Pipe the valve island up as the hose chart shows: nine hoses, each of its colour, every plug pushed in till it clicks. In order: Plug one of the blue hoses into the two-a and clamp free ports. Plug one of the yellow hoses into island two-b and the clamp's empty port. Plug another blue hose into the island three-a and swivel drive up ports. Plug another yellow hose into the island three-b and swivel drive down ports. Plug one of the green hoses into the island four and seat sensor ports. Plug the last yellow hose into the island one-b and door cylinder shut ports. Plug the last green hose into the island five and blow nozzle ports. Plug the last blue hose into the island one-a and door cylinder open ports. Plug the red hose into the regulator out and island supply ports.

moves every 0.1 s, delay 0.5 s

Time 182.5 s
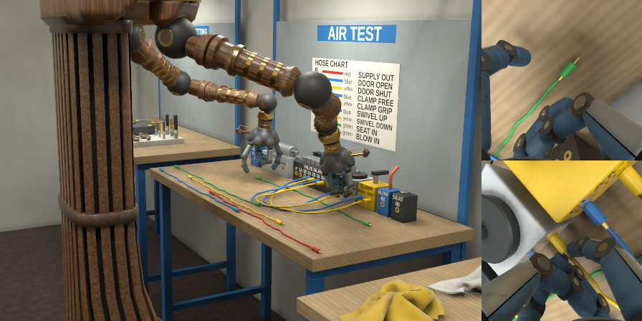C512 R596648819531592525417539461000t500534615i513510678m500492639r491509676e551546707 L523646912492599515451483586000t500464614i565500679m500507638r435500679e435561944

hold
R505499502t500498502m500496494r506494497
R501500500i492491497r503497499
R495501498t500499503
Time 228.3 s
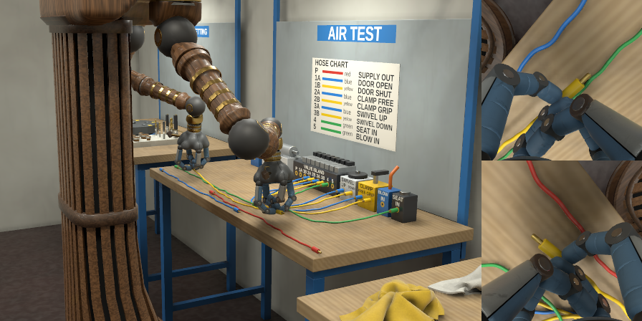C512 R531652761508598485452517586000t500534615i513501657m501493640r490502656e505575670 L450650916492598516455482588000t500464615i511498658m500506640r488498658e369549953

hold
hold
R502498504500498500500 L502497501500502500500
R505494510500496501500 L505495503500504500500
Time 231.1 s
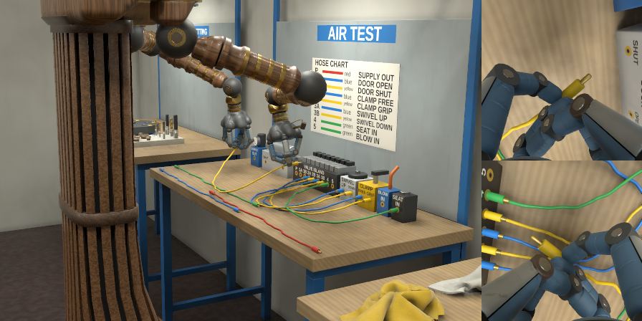C512 R548633852520595477402521500000t500535615i512501657m501493640r490502656e554549767 L501633946511598516555481581000t500464615i511498658m500506640r488498658e404519963

R498523516499487498500 L504517501501513499500
R499520513499488499500e488511513 L503514501501511499500
R499515508500491499500 L502509500500508499500
R499509504500495499500 L500505500500504500500
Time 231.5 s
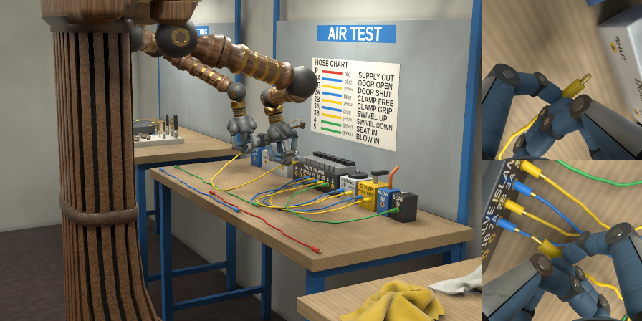C512 R548637871525594478405520477000t500535615i512501657m501493639r490502656e549547786 L508640950515598514573480566000t500464616i511498658m500506640r488498658e408521963

R500503501 L500501499500502500500
R500501499501499499500
hold
hold
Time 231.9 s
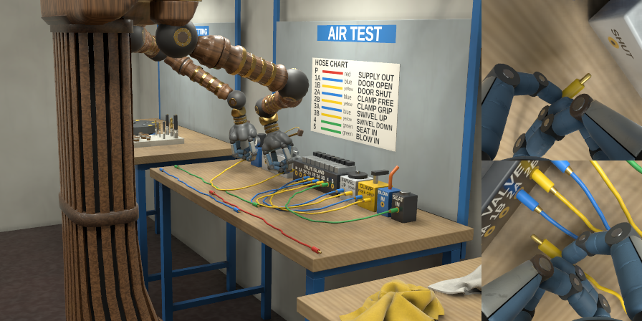C512 R547647879531593480412520457000t500535615i512501657m501493640r490502656e543550795 L510648952518598510585479549000t500464615i511498658m500506640r488498658e409525962

R500498498
hold
R501500499500500501500t500498503i494501495m499496494r506499496 L501500500t500502503i495500496m500504494r506500496
R504502500 L504501501500500501500t500502504
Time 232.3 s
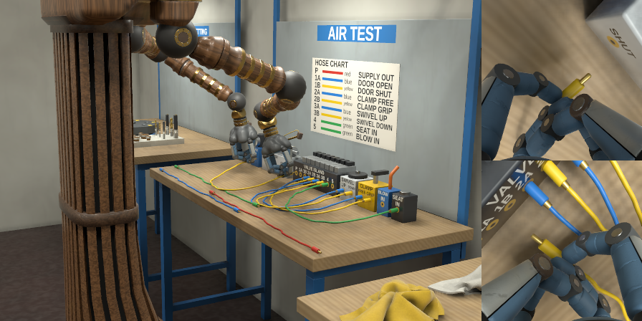C512 R547650881533593482414521453000t500535615i512501657m501493639r490502656e542551796 L510650952519598509587479545000t500464615i511498658m500506640r488498658e410525962

R508504502499501502500 L508502503500500502500
R513505504499501503500 L512504506499501503500t500501506
R514506505499501503500t500500504 L514505507499501503500t500500507e523504496
R513506504499501503500t500500505r505499496 L514505507499501503500t500501506e524506495
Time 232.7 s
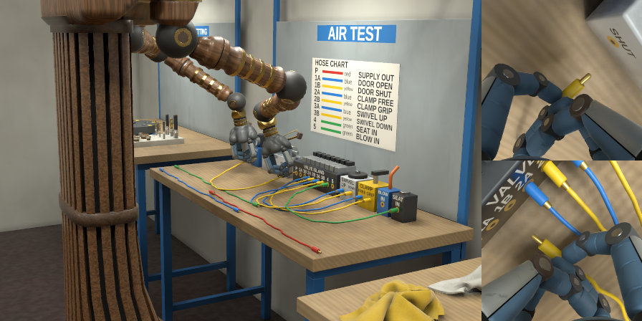C512 R547650881533593482415521453000t500535615i512501657m501493640r490502656e542551796 L510650952519598509587479545000t500464615i511498658m500506640r488498658e410526962

R511504503 L511503505e517505496
R508501502500501501500 L508500503500500501500
R505499502 L506498502
R504498502501499499500 L505498502
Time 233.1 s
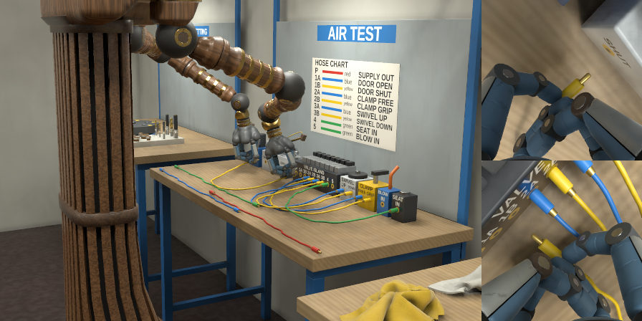C512 R551652882530593480413518453000t500534614i513501657m500493639r490502657e541552797 L514651954516598508588482545000t500465615i511498658m500506639r488498658e414527961

R504498501502499497500 L504498501501500498500
R503497501503498495500 L503497501503500495500
R503496501503498495500 L503496501503500494500
R504496501502499496500 L504496501502500495500
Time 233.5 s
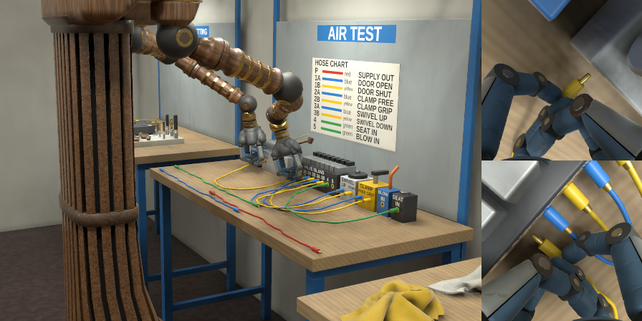C512 R556654884526594479412514454000t500535615i513501657m500493640r489502657e539553800 L519654956512599507588486545000t500465615i511498658m500506640r488498658e421528960

R505497502 L505497501
R506498502t500499506 L505498502501500499500
R505498501500500499500t500499507 L504498501501500499500
Rt500499506 L502498500501500498500
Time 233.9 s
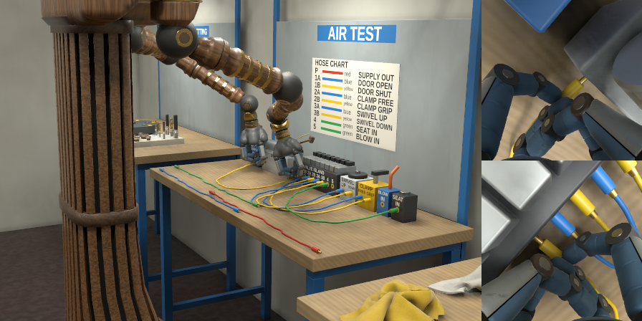C512 R558654885530594481413518453000t500535615i513502657m500493640r489502657e539552800 L521653958515598508588482544000t500465615i511498658m500506639r488498658e421528960

R500498499t500498503r503498498 L499499499501500498500
R499498498i496498497r503497498 L498498498501500498500
R498498498m500496494 L498498497501500498500
hold
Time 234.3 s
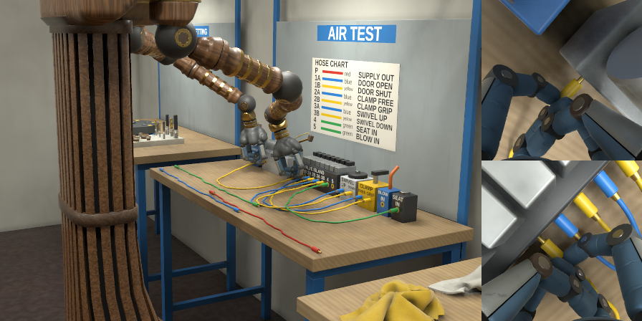C512 R559653886533593483415522453000t500535615i513503657m500493639r489504657e539552800 L522653958520598510587478544000t500465615i512496658m500506640r488496658e420528960

hold
hold
hold
Lt500502503i505500503r496500501
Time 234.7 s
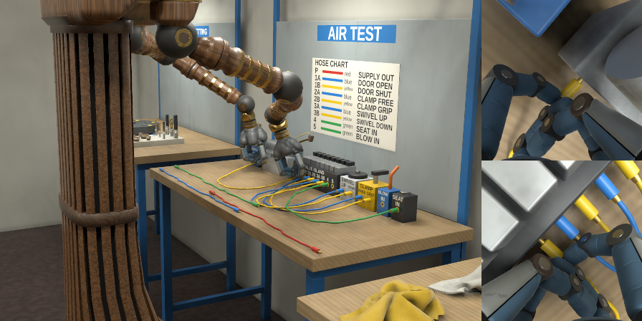C512 R559654886534592483415522453000t500534614i513503657m500493640r489504657e539552800 L522653958522597511587475544000t500465615i512497658m500506639r487497659e418529960

Li506502504r494502504
Lt500501503i506504504r494504504
Lt500500504i501503502r500503502
Lt500500505i497501500m500504494r503501500
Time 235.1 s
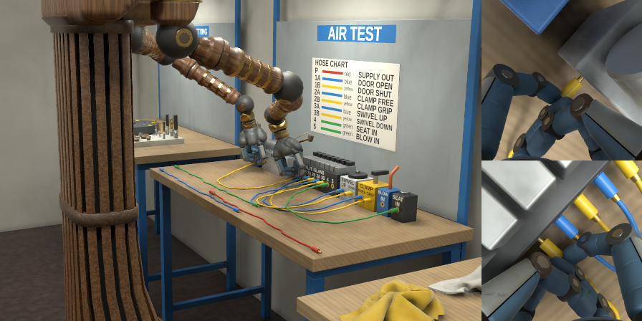C512 R559653886534592483415522453000t500534614i513502657m500493639r489503657e540552800 L522653958523597512586474543000t500465615i512497659m500506640r487497659e418529960

Lt500500505i497500500r503499500
Lt500500506i497500500r503499500
Lt500501507i497500500r503499500
Li497499500
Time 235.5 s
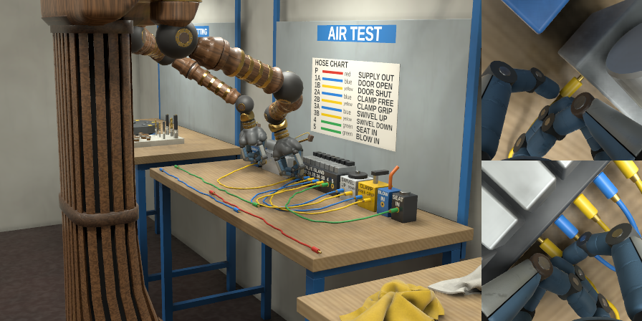C512 R559653886534592483415522453000t500534614i513502657m500493640r489503657e539552800 L522652958523597512586474543000t500466615i517500662m500507639r482500662e417529960

Lt500502503i497499500m500504494r503500500
Lt500502502i497499500
Li497499500r503500500
Ri506500504r494500504
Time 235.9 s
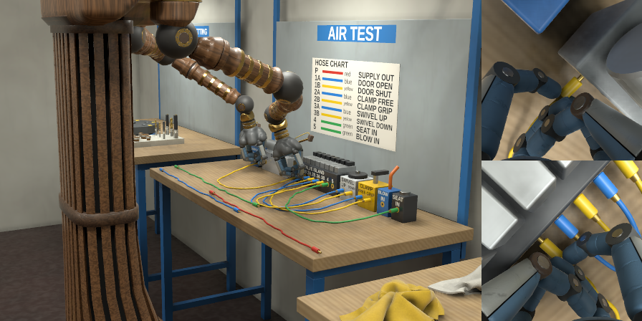C512 R559653886534592483415522453000t500534614i513502657m500493639r489503657e539552800 L522652958523597512586474543000t500465615i515500663m500506640r485500663e417529960

Rt500499503i506499504r494499504 Lt500500504i497499500r503500500
Ri504498503r494497504
Ri497498500r500498501
Rt500500504i497499500r503499500
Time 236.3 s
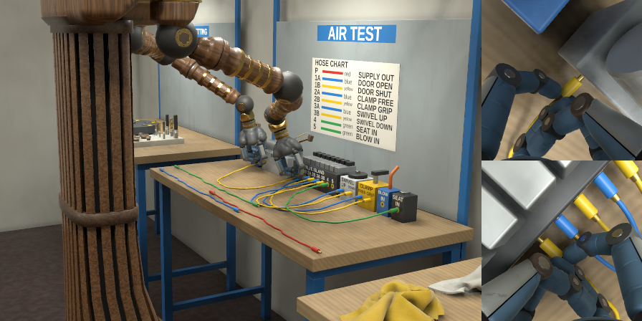C512 R559653886534592483415522453000t500534614i513502657m500493640r489503657e539552800 L522652958523597512586474543000t500466615i514500664m500507639r486500664e417529960

Rt500500505i497499500m500496494r503500500
Rt500500506i497500500r503500500
Rt500500506i497500500r503500500
Rt500500507i497500500
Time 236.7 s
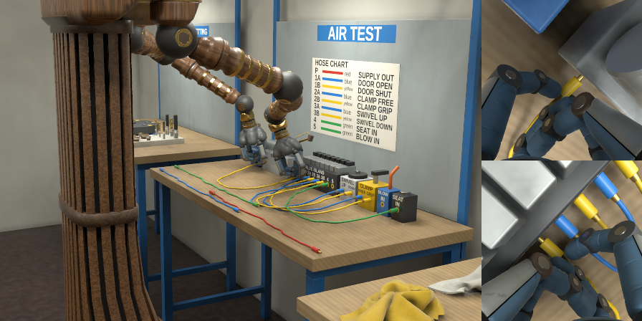C512 R559653886534592483415522453000t500534614i517501661m500493640r483501661e539552800 L522652958523597512586474543000t500466615i513499666m500507639r486499665e417529960

Ri497500500r503499500
Rt500499503m500496494r503499500
Rt500498502i497500500
Rr503499500
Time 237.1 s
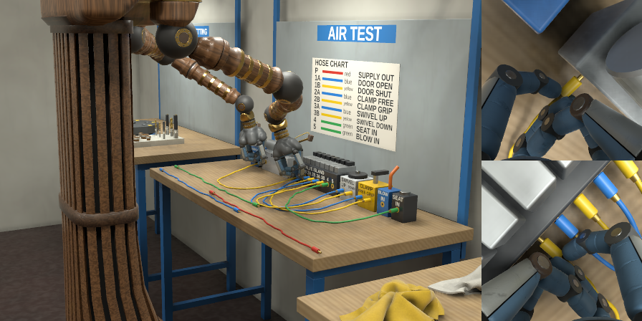C512 R559653886534592483415522453000t500534615i514500661m500493639r486501661e539552800 L522652958523597512586474543000t500465615i513499666m500506640r486499665e417529960

Rt500500506i493500500m500492489r505499501 Lt500500507i499501503m500508490r503501502
R500499499501499499500r507499500 L499500499501500499500i496501501r507501500
R499498498502498498500t500500507i493499500r507499500 L498499498501500498500t500501505i494502500
R498498498502498496500i492499500m500492489r506499500 L498498498502499497500i494502500r508501500
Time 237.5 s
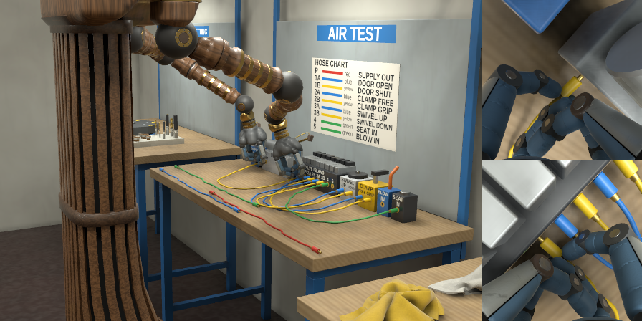C512 R559653886534592483415522453000t500535615i514500662m500493640r487500663e539552800 L522652958523597512586474543000t500465615i513499666m500506639r486499665e417529960

R498497498502497495500i493499499r504499501 L497498498502499496500i495502500r506501500
R497496498502497495500i492499500r500499503 L497497498503500495500i497501502m500508489r505500501
R497495498503497495500e503495498 L497497497503500495500
R496495498503497496500 L497496497502500495500
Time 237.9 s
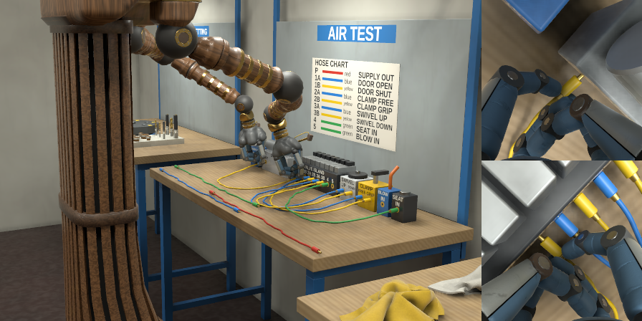C512 R559653886535592484416524452000t500535615i513501666m500492639r488500666e540552799 L522652958524596512586473543000t500465615i513500668m500506640r487500668e417529961

R496495498502497496500t500499505i512501507r489501506 L497496497502500496500t500500507i514497507m500508489r484499508
R497496498502497496500i516502508r485502507 L497496497502499496500i516496508r484499508
R498497498502498497500t500500506i516503508r485503507 L498496497502500497500i516497508r484499508
R499498498t500500507i506501504r496501503 Lt500501505i503500502m500508488r496500502e501500500
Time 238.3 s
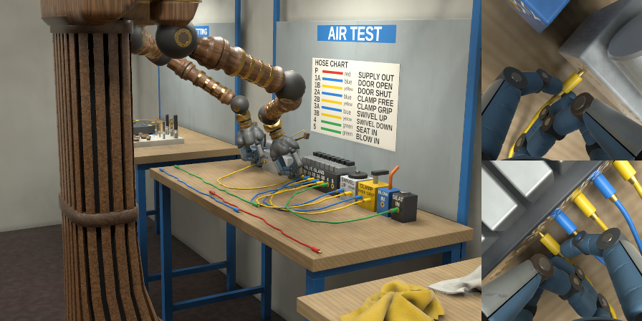C512 R558651886542590488419531450000t500534615i511499670m500493640r486500671e541551797 L521651958530594516584466543000t500466615i513501672m500507639r488500672e412529961

Ri499499502r504499501 Li496502499r502501500
R500499498i497499501 Li494502498r505501499
Rr505499500 L499499499
Rt500499505i498499500r503499499 Lt500500506
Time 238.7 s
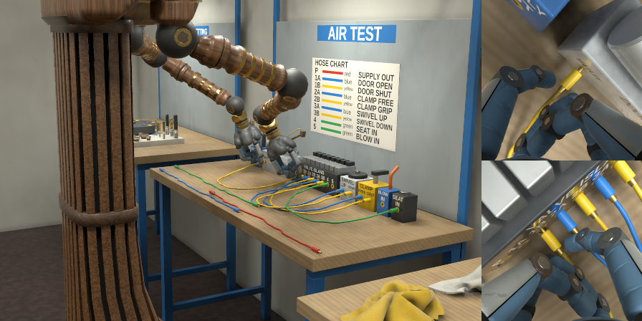C512 R557650886548587493424538447000t500534615i521501677m500492639r475501677e543549795 L520649957536592519581460542000t500465615i525498679m500507640r476499679e407531961

Lt500500506
Lt500500507
R500499498t500500506
hold
